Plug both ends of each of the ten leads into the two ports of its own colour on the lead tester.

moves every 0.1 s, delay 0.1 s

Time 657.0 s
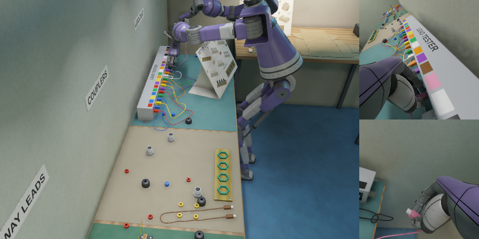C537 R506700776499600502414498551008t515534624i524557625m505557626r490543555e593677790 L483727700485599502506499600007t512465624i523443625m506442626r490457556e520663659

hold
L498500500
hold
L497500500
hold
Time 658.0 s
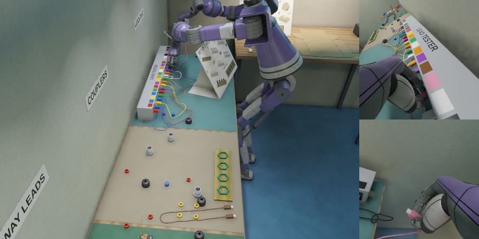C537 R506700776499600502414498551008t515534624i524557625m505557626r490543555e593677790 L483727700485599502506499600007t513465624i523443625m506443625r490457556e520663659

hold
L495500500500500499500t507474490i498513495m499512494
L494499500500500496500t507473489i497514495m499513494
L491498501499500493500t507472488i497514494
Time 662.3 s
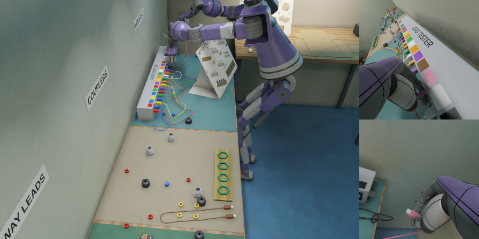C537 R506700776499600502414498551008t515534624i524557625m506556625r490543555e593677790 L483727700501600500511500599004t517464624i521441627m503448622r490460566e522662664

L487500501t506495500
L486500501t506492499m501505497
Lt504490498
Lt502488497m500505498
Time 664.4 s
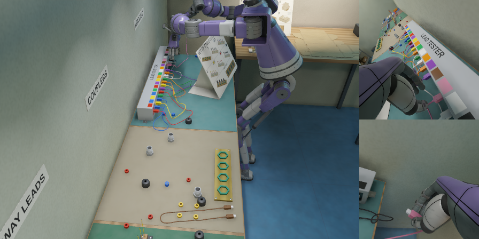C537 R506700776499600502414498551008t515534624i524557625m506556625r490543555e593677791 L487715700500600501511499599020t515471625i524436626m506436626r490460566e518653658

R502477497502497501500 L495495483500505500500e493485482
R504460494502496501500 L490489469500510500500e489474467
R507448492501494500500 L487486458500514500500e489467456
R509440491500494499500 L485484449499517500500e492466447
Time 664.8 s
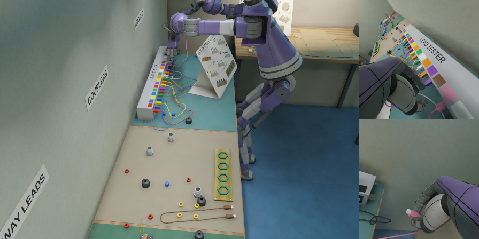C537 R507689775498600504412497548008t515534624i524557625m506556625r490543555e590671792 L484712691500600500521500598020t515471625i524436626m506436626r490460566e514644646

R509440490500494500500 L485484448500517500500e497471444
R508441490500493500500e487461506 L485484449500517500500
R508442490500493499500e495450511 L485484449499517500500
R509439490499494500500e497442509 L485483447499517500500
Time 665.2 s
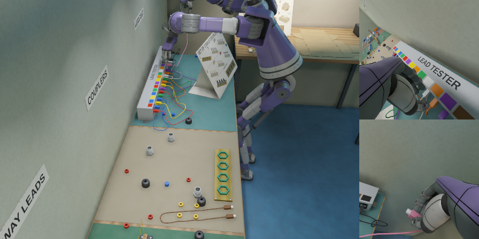C537 R510664771498600504408497539008t515534624i524557625m506556625r490543555e586656795 L478706670499600500544500590020t515471625i524436626m506436626r490460566e514634623

R507445485499496500500e496446503 L485484448500517500500
R499462471499501500500e487454495 L485484448500517500500
R490485457500506500500e478462487 L486484452500516500500e521497449
R483513452500511499500t503519493e474472483 L489489462499512500500
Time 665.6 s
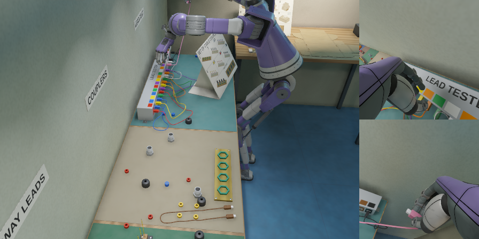C537 R512646761498600503407497537008t515534624i524557625m506556625r490543555e581637793 L472699649499600500565500576020t515471625i524436626m506436626r490460566e521630600

R480529456500513500500e474480481 L492492476500508501500
R479539458499514500500e470488477 L496496489
R480539458499514501500e469490474 L499498497500501500500
R480541457499514500500e465495468
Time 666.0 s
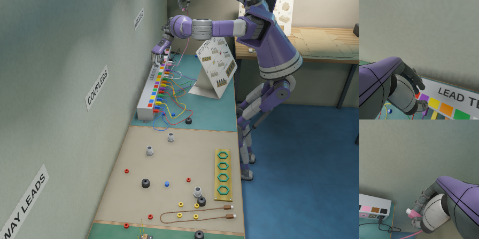C537 R504657743500600503415498553008t516534624i524557625m506556625r490543555e569631784 L469696640499600500572501570020t515471625i524436626m506436626r490460566e524630593

R479538457500514500500e465493463 L499499500
R479540457500514500500e464500458
R480538458499514501500e467500455
R480541457499514500500e468508451
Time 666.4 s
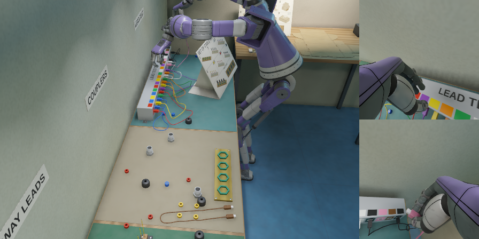C537 R495674726500600503428498569008t516534624i524557625m506556625r490543555e554630767 L469696640499600500572501570020t515471625i524436626m506436626r490460566e524630594

R480537458500514501500e471514448
R480539458500514501500e475520446
R481541462499516501500
R486543478499522501500
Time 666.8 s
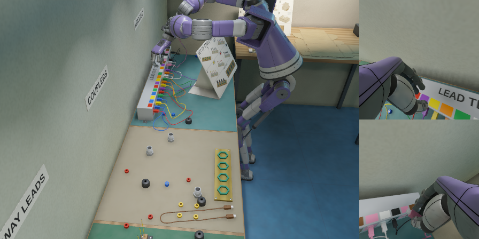C537 R487690708501600503443498582008t516534624i524557625m506556625r490543555e543637745 L469696640499600500572501570020t515471625i524436626m506436626r490460566e524630594

R493545497500528500500
R503537524500530500500
R511527544500529501500
R515523554500527501500e507512531
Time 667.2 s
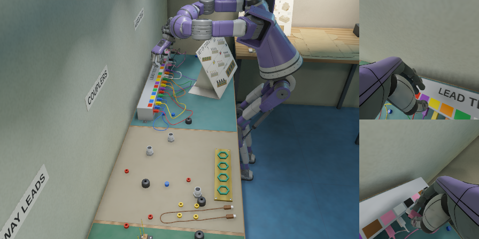C537 R485706710501600502479498598008t516534624i524557625m506556625r490543555e542648740 L469696640499600500572500570020t515471625i524436626m506436626r490460566e524630594

R515524549500523500500e507505527
R510527533500515500500e505506516
R505530516500508500500e503511505
R502532505
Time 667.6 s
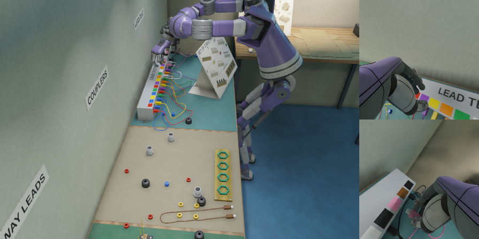C537 R490717727501600501507499600008t516534624i524557625m506556625r490543555e544652747 L469696640499600500572501570020t515471625i524436626m506436626r490460566e524630594

R499527501
R497516500
R496506500
hold
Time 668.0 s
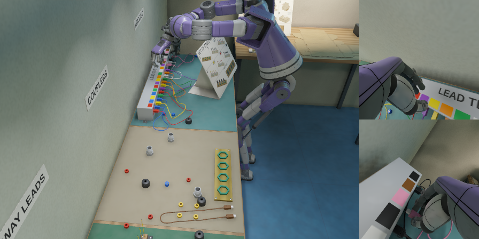C537 R490726728502600502508498600008t516534624i524557625m506556625r490543555e544656745 L469696640499600500572500570020t515471625i524436626m506436626r490460566e524630594

hold
hold
R499500500499500501500
R497501500t501519493m500492496
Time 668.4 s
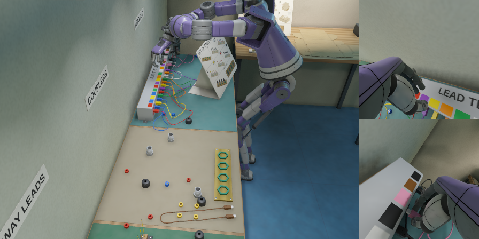C537 R489726728501600501508499600008t516534624i524557625m506556625r490543555e544656745 L469696640499600500572500570020t515471625i524436626m506436626r490460566e524630594

R495502499499501501500
R494502499499501501500
R495502500500501505500
R496502501500500508500
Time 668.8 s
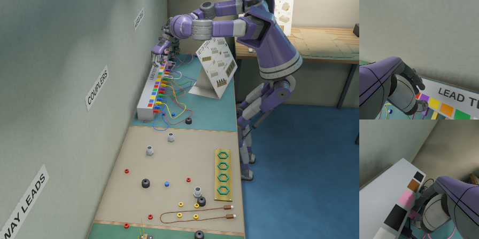C537 R487727728498600500509500600008t514534624i524557625m507557625r490543555e544657744 L469696640499600500572500570020t515471625i524436626m506436626r490460566e524630594

R496502500501500509500
R496501500501500508500
Rt505518494m498490496
R497500499
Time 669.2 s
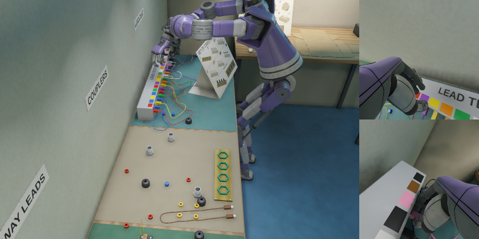C537 R486727728489599501509500600008t512535623i523557625m507558626r490543555e545657747 L469696640499600500572501570020t515471625i524436626m506436626r490460566e524630594

R497500499
hold
Rt507518494m500489495
hold
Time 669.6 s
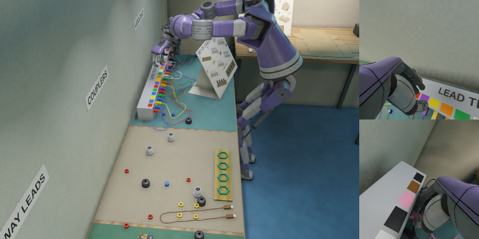C537 R486727728489599501509500600008t512534624i523557625m506557626r490543555e545657747 L469696640499600500572501570020t515471625i524436626m506436626r490460566e524630594

R497500499
hold
R497500498
R496501499
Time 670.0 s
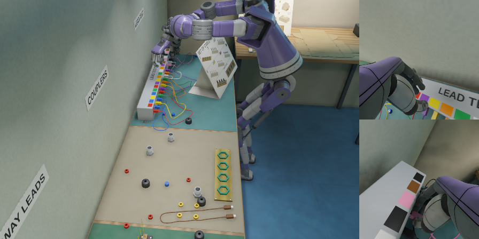C537 R486727728489599501509500600008t513534624i523557625m507557625r490543555e545657746 L469696640499600500572501570020t515471625i524436626m506436626r490460566e524630594

Rt507519493i498490496
hold
R497500500
hold
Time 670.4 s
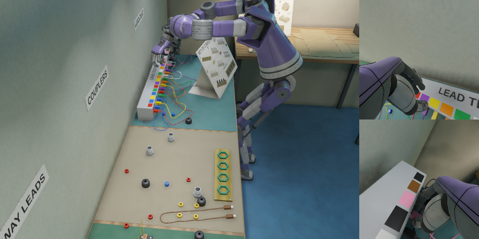C537 R486727728489599501509500600008t514534624i523557625m507556625r490543555e545658746 L469696640499600500572501570020t515471625i524436626m506436626r490460566e524630594

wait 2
R495499500500500499500t508523492i498489496m498489495
R493499500499500497500t508526489i498487494m498487493
R490498500499500495500t508527488
R489498501499500493500
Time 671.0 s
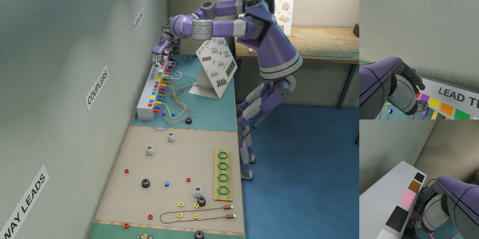C537 R486727728492600501509500600007t514534624i523557625m505556625r490543555e544658744 L469696640499600500572501570020t515471625i524436626m506436626r490460566e524630594

R489498501499499494500
R489499501500499496500t504527489i498488496
hold
hold
